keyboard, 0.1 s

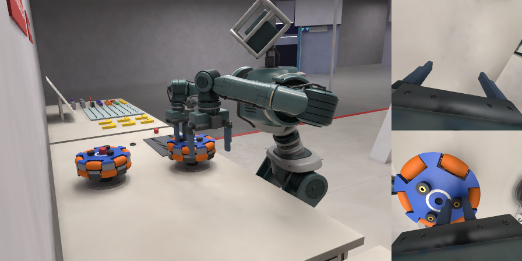R -72 361 1246, 0 100 0, -81 0 -59, 25. L 31 306 919, 0 100 1, 90 0 44, 110. Base. Camera 480, -1 26 97, 100 4 0

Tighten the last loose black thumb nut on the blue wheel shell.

R> x25
